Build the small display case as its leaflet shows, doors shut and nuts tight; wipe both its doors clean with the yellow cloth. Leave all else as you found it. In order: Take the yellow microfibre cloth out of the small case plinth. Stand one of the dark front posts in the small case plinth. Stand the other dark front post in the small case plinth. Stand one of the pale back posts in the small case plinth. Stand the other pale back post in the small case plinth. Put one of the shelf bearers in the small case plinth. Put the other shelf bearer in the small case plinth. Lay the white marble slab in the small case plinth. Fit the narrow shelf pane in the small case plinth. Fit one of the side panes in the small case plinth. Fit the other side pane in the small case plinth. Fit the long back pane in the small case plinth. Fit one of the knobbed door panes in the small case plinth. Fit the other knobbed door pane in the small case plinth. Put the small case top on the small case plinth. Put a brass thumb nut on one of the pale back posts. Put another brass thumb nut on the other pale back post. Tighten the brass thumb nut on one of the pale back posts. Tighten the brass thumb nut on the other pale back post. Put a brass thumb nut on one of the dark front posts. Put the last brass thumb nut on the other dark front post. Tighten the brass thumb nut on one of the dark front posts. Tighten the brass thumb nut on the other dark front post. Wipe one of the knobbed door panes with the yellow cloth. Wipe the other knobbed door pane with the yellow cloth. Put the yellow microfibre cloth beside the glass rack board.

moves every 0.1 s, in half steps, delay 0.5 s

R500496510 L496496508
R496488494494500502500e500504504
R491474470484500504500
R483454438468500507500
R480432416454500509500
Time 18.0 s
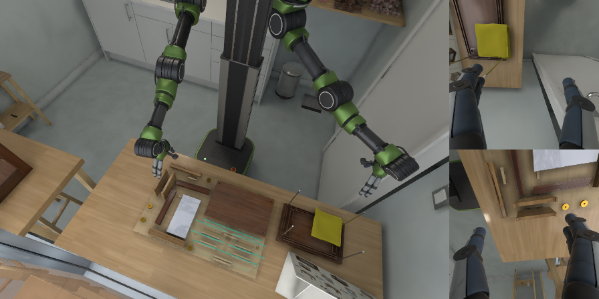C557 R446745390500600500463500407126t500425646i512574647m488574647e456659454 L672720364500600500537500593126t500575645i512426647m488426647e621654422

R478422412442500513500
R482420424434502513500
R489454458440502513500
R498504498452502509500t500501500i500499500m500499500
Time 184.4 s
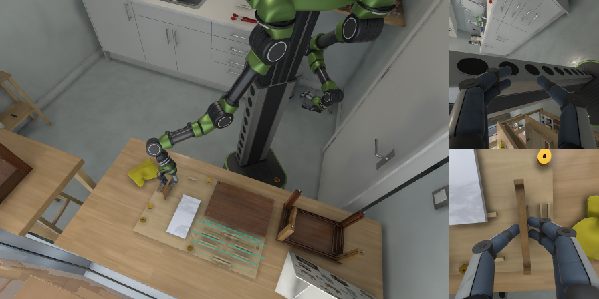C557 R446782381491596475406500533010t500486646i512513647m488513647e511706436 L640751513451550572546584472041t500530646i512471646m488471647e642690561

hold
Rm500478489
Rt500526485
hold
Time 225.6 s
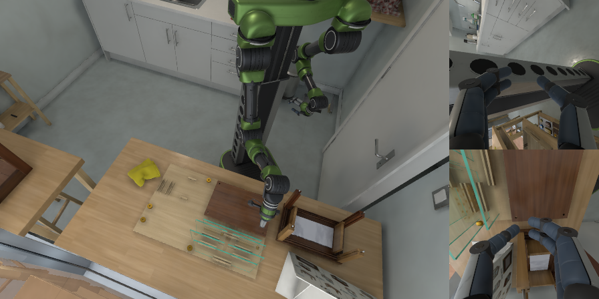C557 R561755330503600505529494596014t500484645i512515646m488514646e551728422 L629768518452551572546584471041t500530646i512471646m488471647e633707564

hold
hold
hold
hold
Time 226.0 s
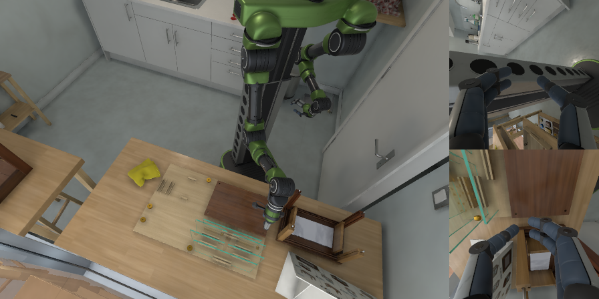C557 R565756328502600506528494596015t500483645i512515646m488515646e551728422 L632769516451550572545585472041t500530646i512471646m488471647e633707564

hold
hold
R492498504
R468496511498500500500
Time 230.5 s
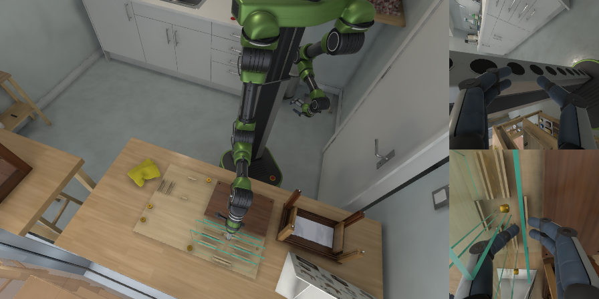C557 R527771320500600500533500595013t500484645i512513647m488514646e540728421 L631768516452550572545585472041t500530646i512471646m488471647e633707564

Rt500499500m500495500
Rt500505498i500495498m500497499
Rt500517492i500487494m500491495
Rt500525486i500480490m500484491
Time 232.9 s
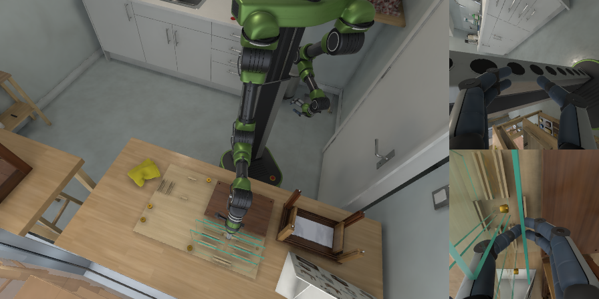C557 R527770320501600503533497594000t500491644i512506646m488507646e540727420 L631768516452550572545585472041t500530646i512471646m488471647e633707564

R548412519486522482500
R556396501485530476500
R570380491483538468500
R582368488481542460500
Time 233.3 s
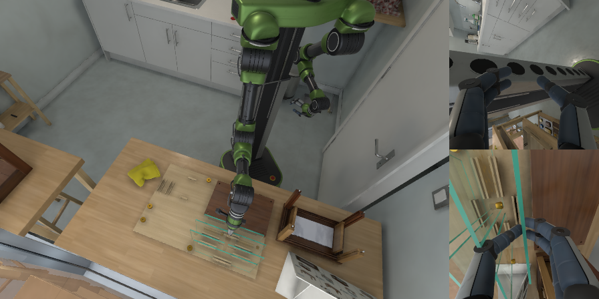C557 R529762324502600507533493594000t500491644i512506646m488507646e540728421 L631768516452550572545585472041t500530646i512471646m488471647e633707564

R596360490481546452500t500523487i500478488m500480489
R608358494481548446500
R616362498485550442500
R620368501487550440500
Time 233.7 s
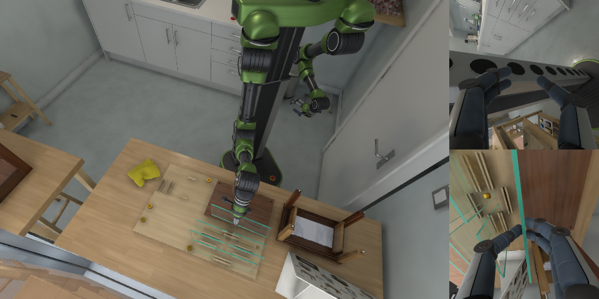C557 R536750329510599500541496591000t500491644i512506646m488507646e541729424 L631768516452550572545585472041t500530646i512471646m488471647e633707564

R620380501493552440500
R620394501497552438500
R614418498501554440500
R608444496505556442500
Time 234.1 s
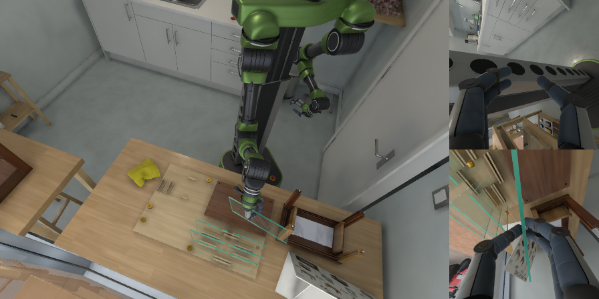C557 R551728327532593485561492579000t500491644i512506646m488507646e543727419 L631768516452550572545585472041t500530646i512471646m488471647e633707564

R598468492509560446500
R592486488511564450500
R588500484511566454500
R586506482509568456500
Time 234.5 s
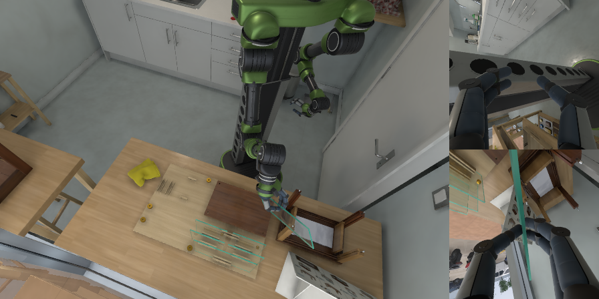C557 R571709326554578467576472559000t500491644i512506646m488507646e548724413 L631768516452550572545585472041t500530646i512471646m488471647e633707564

R584510482507568458500t500522488m500479488
R582512484505570460500
R580514488505570462500
R578514494503572462500
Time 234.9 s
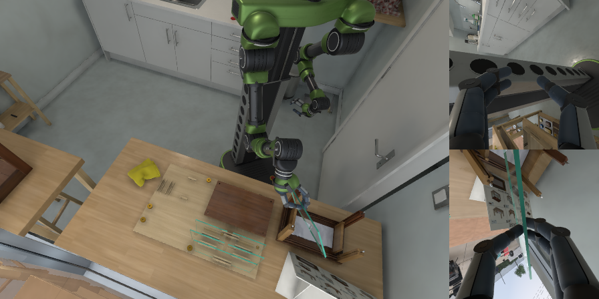C557 R588702325562562451578447532000t500491643i512506646m488507646e554723413 L631768516452550572545585472041t500530646i512471646m488471647e633707564

R578514502501572462500
R576512508499572464500t500521489i500477487
R574512518499572466500
R571512526497572466500
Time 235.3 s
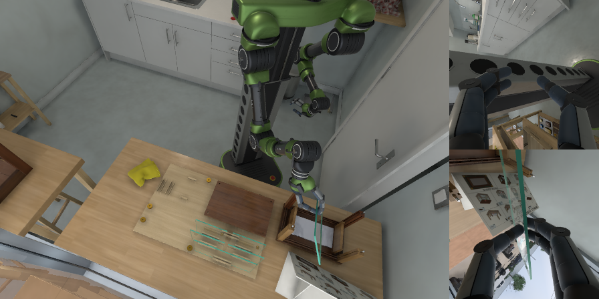C557 R602703321552552432570428499000t500491643i512507646m488507646e562723415 L631768516452550572545585472041t500530646i512471646m488471647e633707564

R571514535497574466500
R569516545495574468500
R569522557495574470500
R567532567495572472500
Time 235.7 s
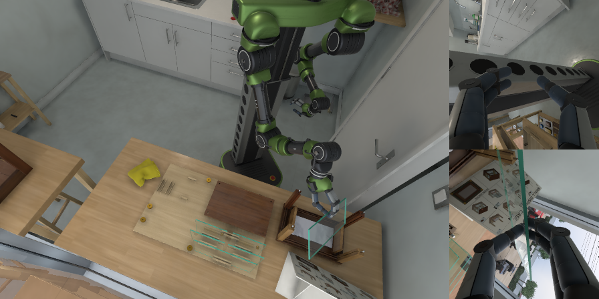C557 R615706320531544416548416474000t500492643i512507647m488507646e570722418 L631768516452550572545585472041t500530646i512471646m488471647e633707564

R561548569495562476500
R549560563496548482500
R531564543498530488500t500520490i500476486m500478487
R514558522
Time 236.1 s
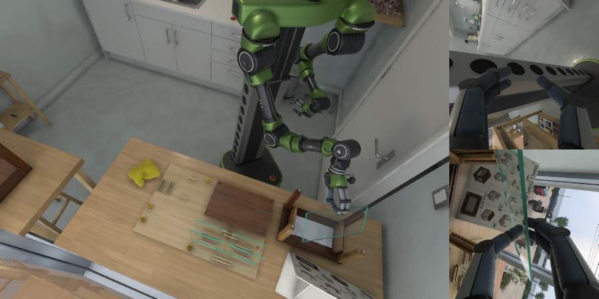C557 R626709324502540408518410461000t500492643i512507647m488507646e580719420 L631768516452550572545585472041t500530646i512471646m488471647e633707564

R502540510
hold
hold
hold
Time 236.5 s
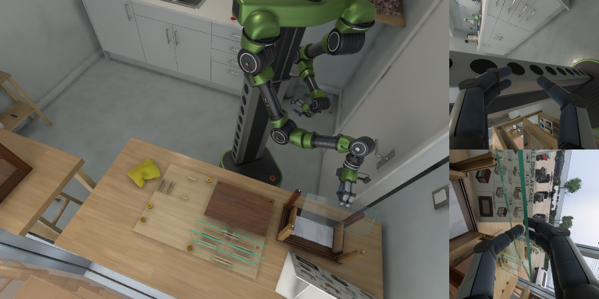C557 R635716334474540412491408461000t500492643i512507647m488507646e588717424 L631769516451550572545585472041t500530646i512471646m488471647e633707564

hold
hold
hold
R496498502
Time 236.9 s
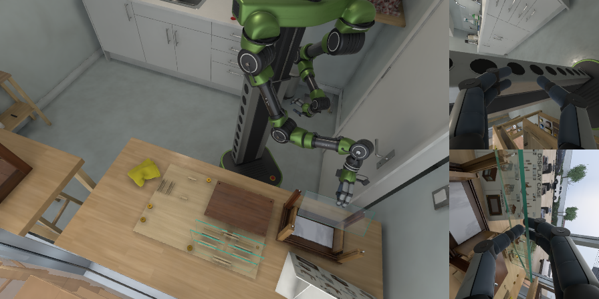C557 R637724337470541414486409462000t500491643i512507647m488507646e588718426 L631768516451550572545585472041t500530646i512471646m488471647e633707564

R494498502
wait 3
R498506500490502504500t500519491i500475485m500477486
R496518498482502508500
R496534496472502511500
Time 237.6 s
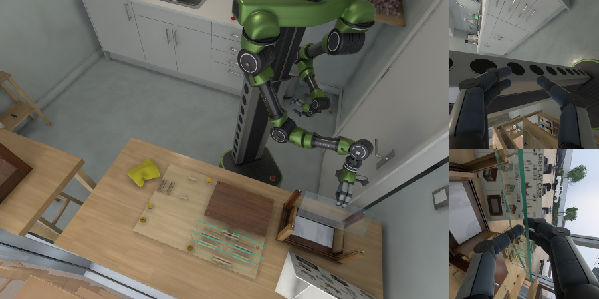C557 R637724337470541414486409462000t500491643i512507647m488507646e587718426 L631769516451550572545585472041t500530646i512471646m488471647e633707564

R496544494466502513500
R496560498468500513500
R498574500472500509500
R498586504478500508500
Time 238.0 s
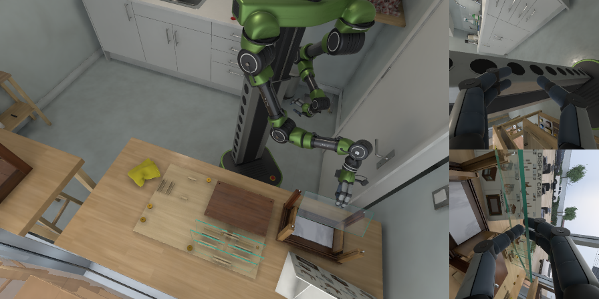C557 R637725337469539413487408464000t500491643i512507647m488507646e587718427 L631769516451550572545585472041t500530646i512471646m488471647e633707564

R500592506482500506500
R500596506484500506500
R498596508486498506500
R498590508486498506500
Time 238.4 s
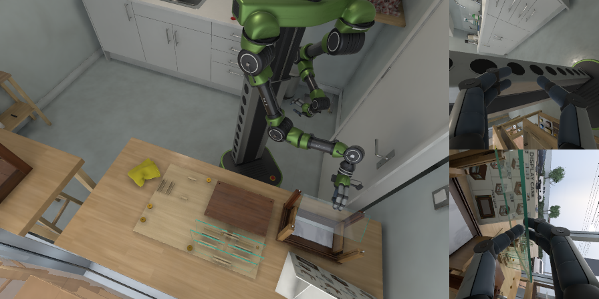C557 R637732335466522408493402480000t500491643i512507647m488507646e585721431 L631769516451550572545585472041t500530646i512471646m488471647e633707564

R498582508488498504500
R500566506488498504500
R500552506488500504500
R500540506490500504500
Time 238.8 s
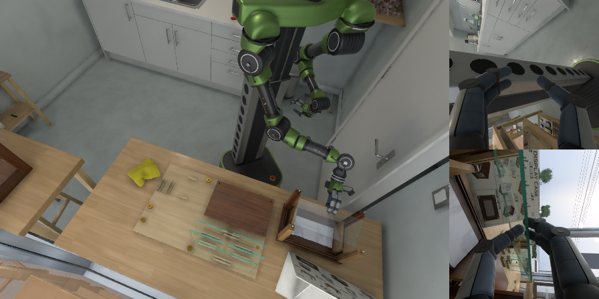C557 R637747336465511407496401490000t500491643i512507647m488507646e583723433 L631769516451550572545585472041t500530646i512471646m488471647e633707564

R500536508t500518492i500474484
R500534506496500502500
R498534506
R496532500
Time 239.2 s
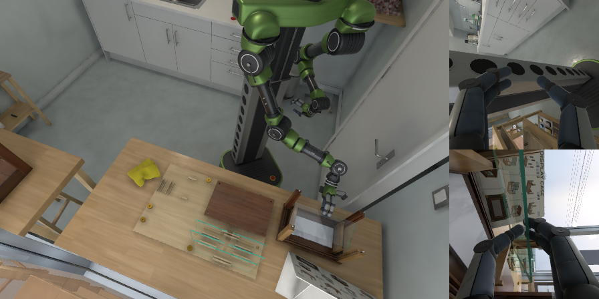C557 R637760336466504406499400497000t500491643i512507647m488507646e584723434 L631769516451550572545585472041t500530646i512471646m488471647e633707564

R494530496
R494526496
R496522498
R498518502t500521490i500476485
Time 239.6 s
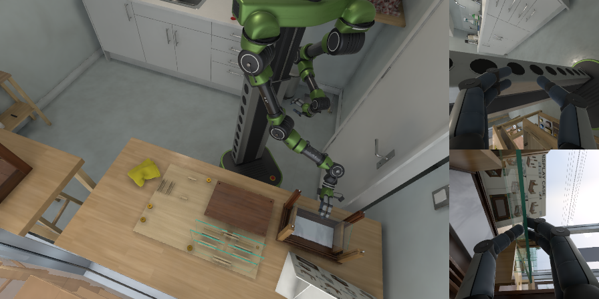C557 R637767337465499406500400500000t500491644i512506646m488507646e587721433 L631769516451550572545585472041t500530646i512471646m488471647e633707564

R500514504
R500510504
R498508504
hold
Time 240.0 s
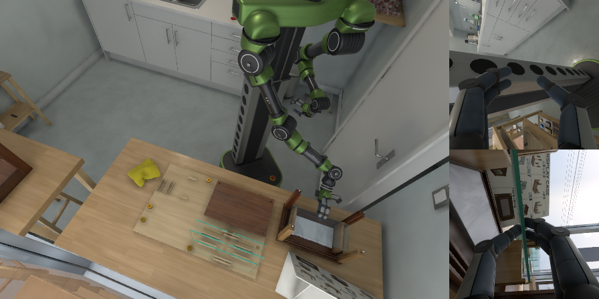C557 R637772337465499406500400501000t500490644i512505646m488506645e589719431 L631769516451550572545585472041t500530646i512471646m488471647e633707564

hold
hold
R498498500500500500500
hold
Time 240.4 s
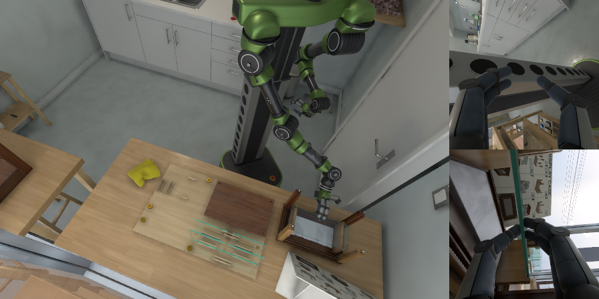C557 R637774337465499406501400501000t500490645i512505646m488505645e591717430 L631769516451550572545585472041t500530646i512471646m488471647e633707564

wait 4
Ri500477486m500480488
hold
Rt500521490i500478487m500481489
Rt500510496i500489495m500490495
Rt500499500i500500501m500500501
Rt500498500i500501500m500502500
Rt500498500i500503500m500503500
Rt500497500i500504499m500503499
Rt500491500i500512500m500510500
Rt500488500i500514500m500513501
Rt500492500m500512501
hold
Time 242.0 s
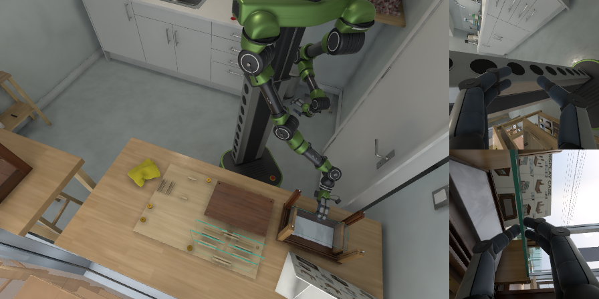C557 R637774338466499406500400501003t500487645i512507647m488507646e591717430 L631769517451550572545585472041t500530646i512471646m488471647e633707564

hold
hold
hold
hold
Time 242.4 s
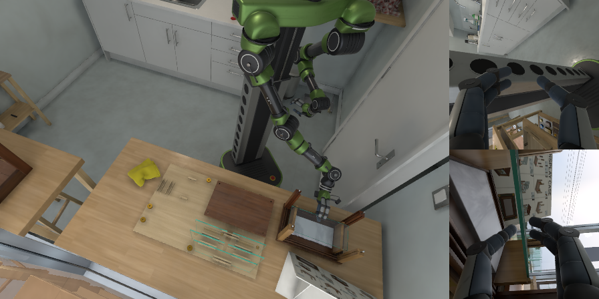C557 R637774337466499406500400501024t500477645i512518646m488518646e591717430 L631769516451550572545585472041t500530646i512471646m488471647e633707564

R502500514
R507502528
R513500548
R519494560
R523486568
R525476571t500503500i500497500m500496500
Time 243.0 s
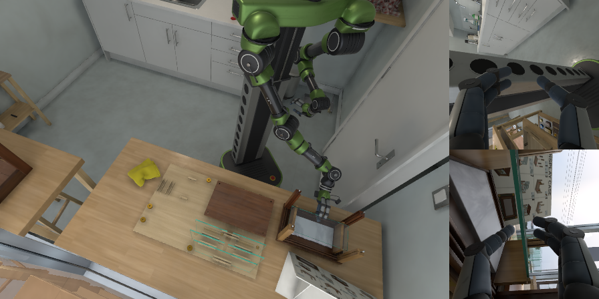C557 R637774337466499406500400501030t500476645i512522646m488523646e591717430 L631769516451550572545585472041t500530646i512471646m488471647e633707564

R521466562500500502500t500504500i500496500
R515458546502500506500t500504500m500496500
R502450504510496518500t500504500i500496500m500496500
R487442460515492530500t500504500i500496500m500496500
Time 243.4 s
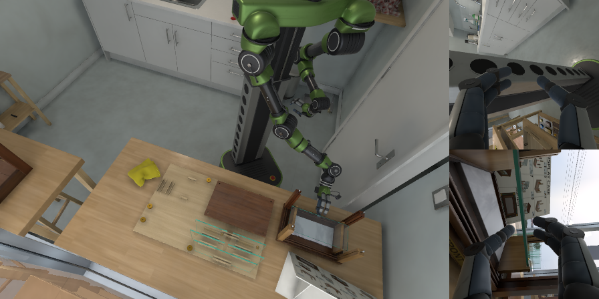C557 R640774345466499406500400501030t500476645i512522646m488523646e591719433 L631769516451550572545585472041t500530646i512471646m488471647e633707564

R474438417525486543500t500499500i500501500m500501500
R466440391533480551500t500506498i500496499m500495499
R460448381541474553500t500502500i500498500m500498500
R456456381543468551500t500506498i500495499m500495499
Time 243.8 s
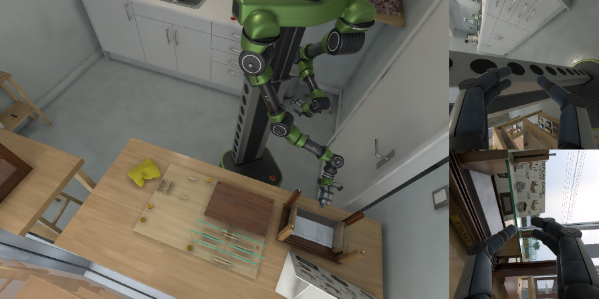C557 R643769354466499406502400500022t500480645i512519646m488519646e589722439 L631769517451550572545585472041t500530646i512471646m488471647e633707564

R450468389547464549500t500512495i500490496m500490496
R446478397547462547500t500501500i500499500m500499500
R444484403549458543500t500504499i500497499m500496499
R444486409549456539500t500493504i500505503m500506503
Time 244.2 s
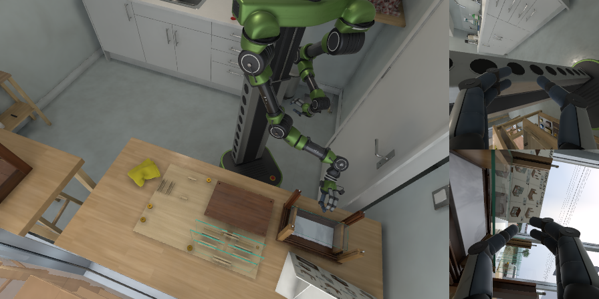C557 R640760341473505404526404487015t500484644i512516646m488515646e586722436 L631769517451550572545585472041t500530646i512471646m488471647e633707564

R442484415547452535500
R438482423545448533500
R433480431545444533500
R431478439543442531500t500499500
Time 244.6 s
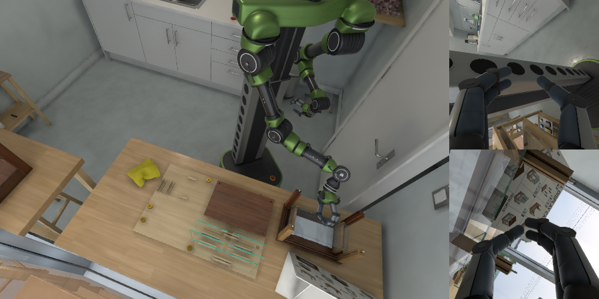C557 R633755323488525404555421473003t500490642i512510644m488510645e583721428 L631769516451550572545585472041t500530646i512471646m488471647e633707564

R427474446541440529500
R423474454539440527500
R417472462535438527500
R413472470533436527500
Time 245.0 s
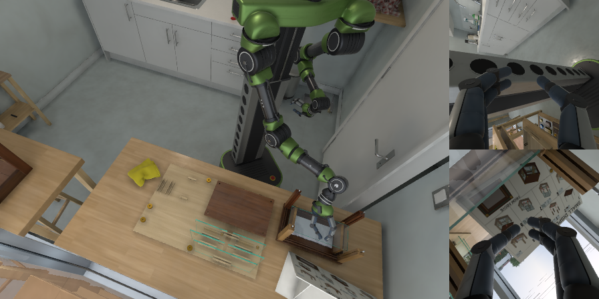C557 R625754309506549413577442473012t500485645i512514647m488514647e579719419 L631769516451550572545585472041t500530646i512471646m488471647e633707564

R408474480533434527500
R404474486531434525500
R400474492529432527500
R396472498525432527500
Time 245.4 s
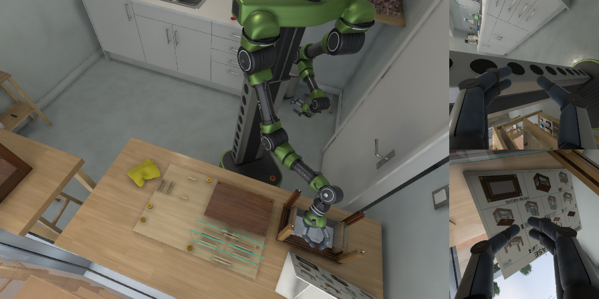C557 R614750300522569431591460489013t500484645i512514647m488515647e574717411 L631768516451550572545585472041t500530646i512471646m488471647e633707564

R394468500521430526500
R392468502519430526500
R390468502517430526500
R386466502515430528500
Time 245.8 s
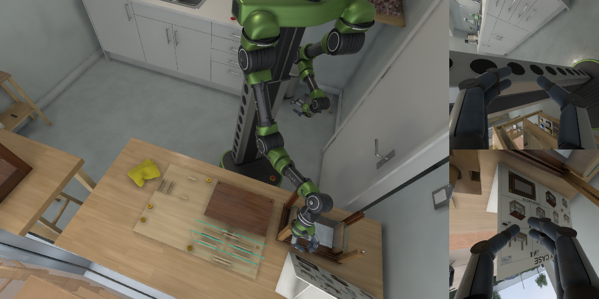C557 R599747297532584456595473518013t500484645i512514647m488515647e567714404 L631768516451550572545585472041t500530646i512471646m488471647e633707564

R380466501513430530500
R376466499511430532500
R368466495507430534500
R362468491505434534500
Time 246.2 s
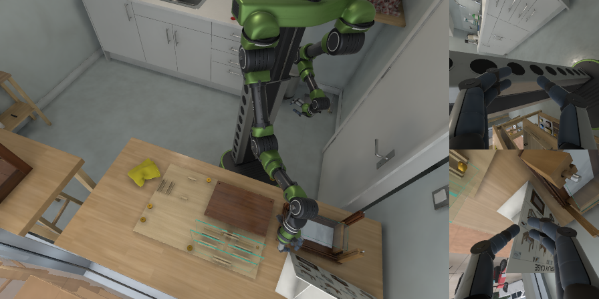C557 R583743296531593479585482550013t500484645i512514647m488515647e560711398 L631768516451550572545585472041t500530646i512471646m488471647e633707564

R370480491501446532500
R390496490499460528500
R428520494498474518500
R462536497
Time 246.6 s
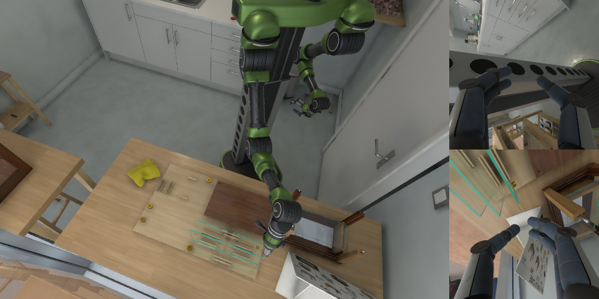C557 R563737296520598497561490578013t500484645i512514647m488515647e553709394 L631768516451550572545585472041t500530646i512471646m488471647e633707564

R486534502
R498520502500500502500
hold
hold
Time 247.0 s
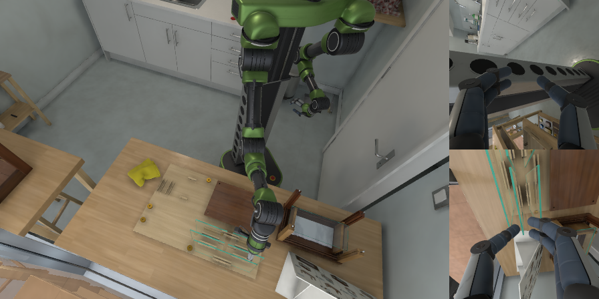C557 R543735294503600502537497593013t500484645i512514647m488515647e546707391 L631768516452550572545584472041t500530646i512471646m488471647e633707564

hold
hold
hold
hold
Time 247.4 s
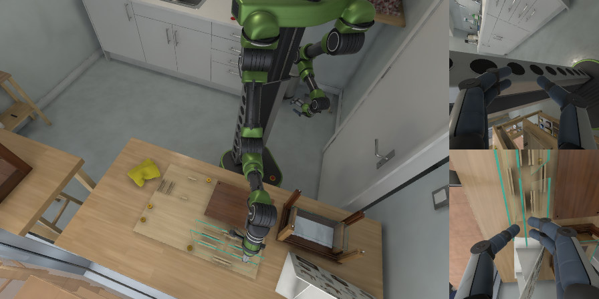C557 R540740294501600501534498594013t500484645i512514647m488515647e544708393 L631768516452550572545585472041t500530646i512471646m488471647e633707564

R502498504
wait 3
R502508502
R502518502
R502530504500498500500
R500538504
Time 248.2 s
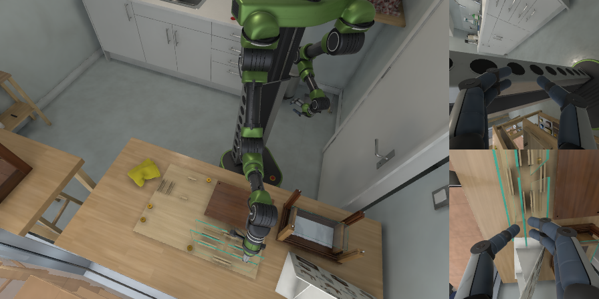C557 R540740294500600501534498594013t500484645i512514647m488515647e544708393 L631768516452550572545585472041t500530646i512471646m488471647e633707564

R500544504
R500544504
R500542504
R502534504
R502522502
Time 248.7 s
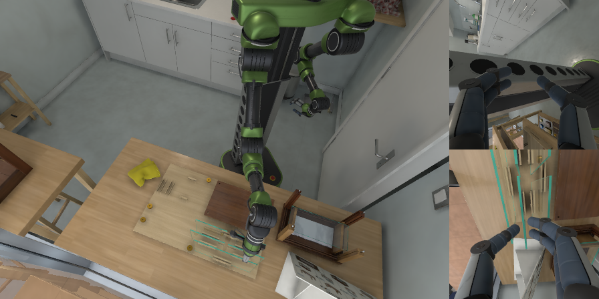C557 R540744294500600502533498594013t500484645i512514647m488515647e545709393 L631768516452550572545585472041t500530646i512471646m488471647e633707564

hold
R500502502
Rt500504500i500496500m500495500
Rt500505500i500495500m500494500
